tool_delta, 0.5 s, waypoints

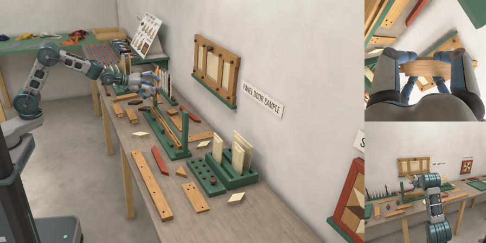R -135 635 1529, 91 31 28, 26 -95 18, 59, tips 0 -40 156, 40 0 157, 0 39 156, -39 0 156. Base. Camera 888, 1 49 87, 100 -2 0

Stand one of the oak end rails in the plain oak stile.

R610435502474525585485t500532486i451496470m504456476r544496476 B500500500
